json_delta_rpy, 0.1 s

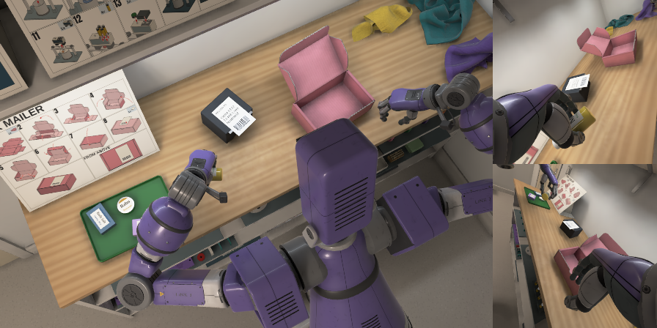R 321 -356 169, 0 0 -100, 76 65 0, 31, tips 15 24 124, 23 70 125, 6 70 125, -10 40 67. L 422 176 141, 3 -4 -100, -82 57 -4, 30, tips 14 -24 124, 23 -70 125, 6 -68 124, -10 -43 56. Base. Camera -16 302 1367, 32 -18 -93, -46 -89 1

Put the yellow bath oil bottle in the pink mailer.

{"left": {"position": {"x": 2.8, "y": -26.3, "z": 0.3}, "rotation": {"roll": -0.3, "pitch": -0.2, "yaw": -1.4}, "grip": 0.16}}
